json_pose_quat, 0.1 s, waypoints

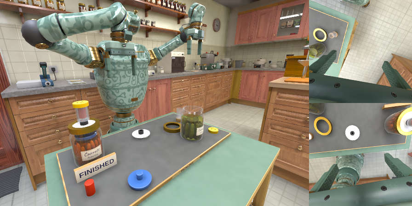R 439 -269 289, 0 0 -100, 0 -100 0, 110. L 506 197 382, 0 0 -100, 0 100 0, 110. Base. Camera 946 -605 331, -67 69 -28, 72 69 -2
{"right": {"position": [0.439, -0.269, 0.289], "rotation": [0.000, 1.000, 0.000, -0.001], "gripper": 0.110}, "left": {"position": [0.506, 0.197, 0.382], "rotation": [0.001, 0.000, -1.000, 0.000], "gripper": 0.110}, "base": [0.000, 0.000, 0.000]}

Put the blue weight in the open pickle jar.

{"right": {"position": [0.439, -0.268, 0.289]}, "left": {"rotation": [0.000, 0.000, -1.000, 0.000]}, "base": [0.022, 0.009, -0.009]}
